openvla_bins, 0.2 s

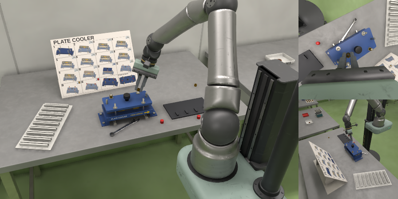R -46 -52 1301, -32 85 41, -95 -31 -10, 12. Camera 856, 2 -82 -57

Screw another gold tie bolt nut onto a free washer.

99 134 112 155 79 84 1
